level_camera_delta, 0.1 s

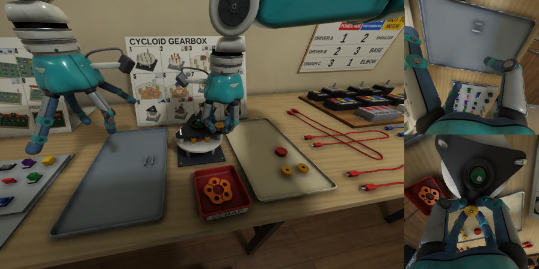R 44 190 278, 0 100 0, 82 0 57, 24, tips 0 -20 123, 19 0 123, 0 18 123, -19 0 123. L -215 154 232, -1 100 0, 91 1 -42, 62, tips 0 37 123, 96 0 108, 0 -38 123, -95 0 110. Base. Head -10 38. Camera 285, 0 62 79, 100 0 0

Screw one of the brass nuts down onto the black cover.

R500500500500443500501t500500500i500500500m500500500r500500500 L500500500500500500499t500500500i500500500m500500500r498500498 B500500500
